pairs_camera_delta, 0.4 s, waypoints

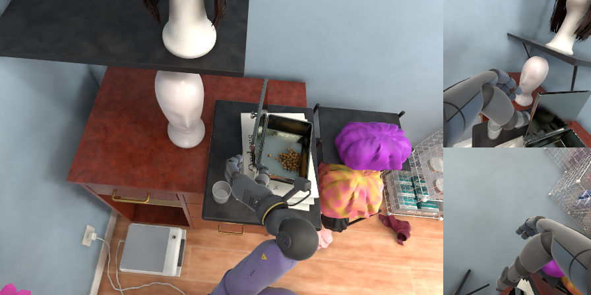R 476 61 520, -64 -70 32, 76 -51 40, 83, tips 17 -11 104, 26 92 107, 7 92 107. L 63 41 623, 16 -46 87, 98 20 -7, 36, tips 17 -14 105, 26 -66 107, 7 -66 107. Camera 1601, 3 -45 -89

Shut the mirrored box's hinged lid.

R: position x=+0 y=+0 z=+1 | L: position x=+15 y=-51 z=+15 rotation rx=+0.0 ry=-0.4 rz=-0.3 grip=+1 thumb thumb_x=+0 thumb_y=+0 thumb_z=+0 index index_x=+0 index_y=-1 index_z=+0 middle middle_x=+0 middle_y=-1 middle_z=+0
